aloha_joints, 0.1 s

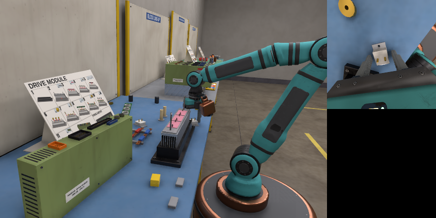R joints 16 -27 140 0 68 -137, 342 -80 20, -1 0 -100, -86 -52 0, 56. Camera 297 1130 433, 16 -95 -28, -98 -18 4
[0.278, -0.476, 2.435, 0.003, 1.189, -2.395, 0.51]

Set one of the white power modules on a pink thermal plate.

[0.279, -0.475, 2.442, 0.003, 1.180, -2.396, 0.51]
